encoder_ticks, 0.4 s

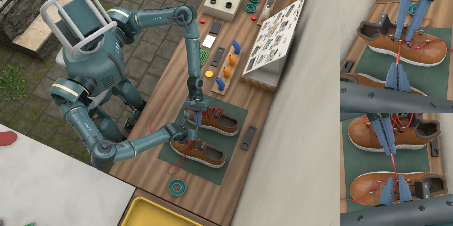R joints 103 31 -120 94 -84 36 -41, 547 -66 126, 31 41 -86, 91 12 39, 12. L joints 113 16 -144 96 -116 1 18, 544 12 108, 38 -58 -72, -92 -13 -38, 2. Torso joints 396. Base. Camera 676 -530 1392, -20 38 -90, 90 43 -2
3222,2405,688,3121,1095,2462,1578,12,3328,2236,413,3136,731,2058,2256,2,396,0,0,2048

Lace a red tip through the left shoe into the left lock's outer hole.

3181,2390,732,3108,1132,2430,1540,12,3340,2239,408,3147,734,2056,2255,0,396,0,0,2048
